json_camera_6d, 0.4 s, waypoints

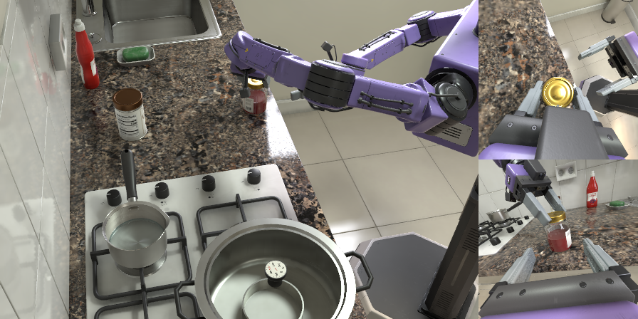R 148 -222 1655, -95 30 -11, -29 -66 69, 94. L 47 -229 1603, 18 23 96, 95 22 -24, 60. Camera 1048, 0 -72 -69
{"right": {"position": [0.148, -0.222, 1.655], "rotation": [-0.133, -0.690, -0.711, -0.290, -0.659, 0.694], "gripper": 0.094}, "left": {"position": [0.047, -0.229, 1.603], "rotation": [0.269, -0.946, 0.180, 0.946, 0.224, -0.236], "gripper": 0.060}}

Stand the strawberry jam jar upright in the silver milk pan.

{"right": {"position": [0.149, -0.222, 1.655], "rotation": [-0.133, -0.690, -0.711, -0.290, -0.659, 0.694], "gripper": 0.094}, "left": {"position": [0.036, -0.302, 1.507], "rotation": [0.059, -0.975, 0.212, 0.998, 0.051, -0.044], "gripper": 0.046}}
